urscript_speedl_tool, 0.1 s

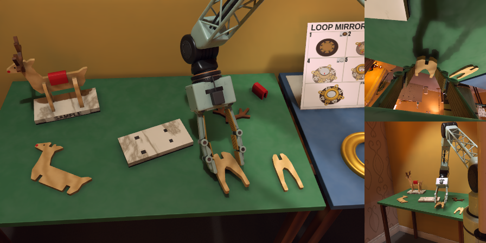R 136 797 582, 24 71 -66, 94 0 35, 71. Camera 856, 1 73 68, 100 -1 0

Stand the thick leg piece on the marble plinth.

speedl(in_tool([0.000, 0.000, 0.000, 0.00, 0.00, 0.00]), a=5)
rq_move(165)
